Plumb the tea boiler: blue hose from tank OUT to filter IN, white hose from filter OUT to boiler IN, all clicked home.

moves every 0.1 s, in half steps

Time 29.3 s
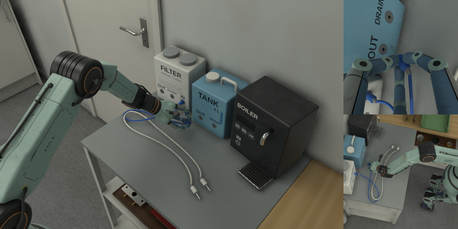C544 R502718471574565516441575470010t500489644i513505645m487505645e431614410

R503496484488450497500
R503494486488450499500
R505494488488452499500i483497491
R507494490488456499500m518496490
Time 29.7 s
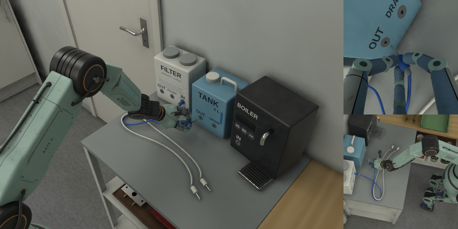C544 R502717469567566534456572447010t500489644i513505645m487505645e435607403

R506494492490464499500
R506496496492472500500t500502499
R504496500496482500500
Rm518497491
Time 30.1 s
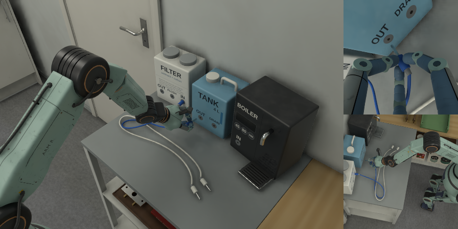C544 R503716469559568544469569434010t500488644i513505645m487505645e438604398

R500500500
Rm518497490
Ri482496491m519497490
hold
Ri483497491
R502502500t500504498i480495488m522495487
R508508506498494496500t500507496i476493485m526493484
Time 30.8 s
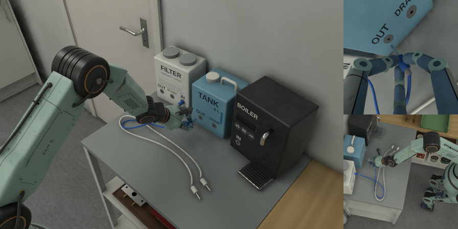C544 R503717469559568544469569434010t500489644i513505645m487505645e439604398

R513514511494490492500t500508496m526493483
R517518513495488490500i476493485
R517516513497488490500t500506497i475493484m527493483
R515510513
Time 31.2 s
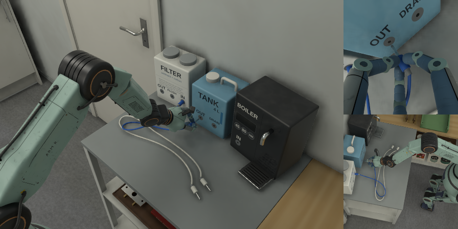C544 R506720472560565546479568430009t500490643i513505645m487505645e441609400

R511502511
R509500511
R509498513
R511500513t500505498
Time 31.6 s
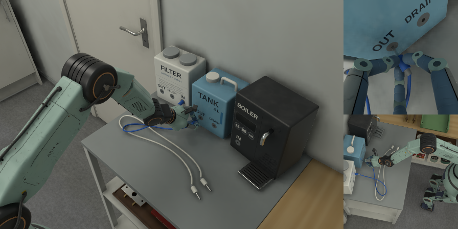C544 R509720474560565547481568430009t500490643i513505645m487505645e442611401

R513500515i476493485
R513500513m527494483
R513498515
hold
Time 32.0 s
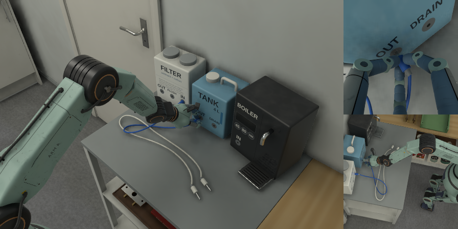C544 R511720476560565546480568430009t500490643i512506645m487505645e442613402

R506500506t500504498
hold
Rt500503499
Rt500502499i481493489m521495488
R504500502t500501500i493498497m508498497
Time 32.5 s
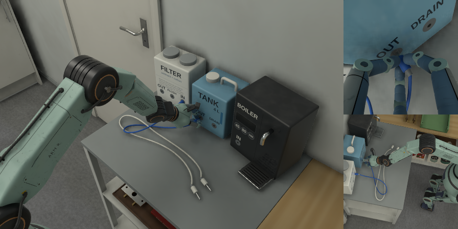C544 R511720476560565546480568430009t500490643i513506645m487506645e442613402

R500500500t500499500i501500500m499500500
R496500494506506502500t500498500i501501500m499501500
R491500487514512507500
R485500483514514509500
